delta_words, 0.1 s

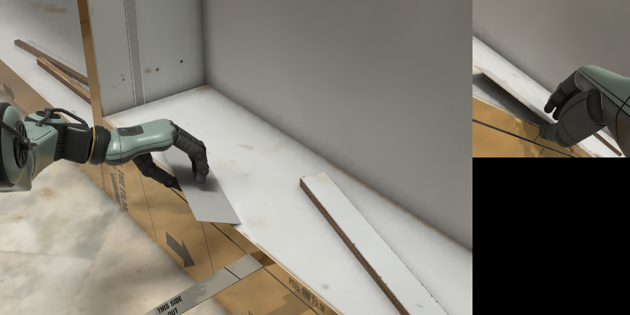R -108 742 1180, 56 83 8, 79 -55 27, 19, tips 20 38 149, 27 77 150, 5 75 150, -16 76 146. Camera 974, -1 51 86, 100 3 0

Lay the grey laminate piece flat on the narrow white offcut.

R right 0 close 6t499501500i500494500m500497500r500496500
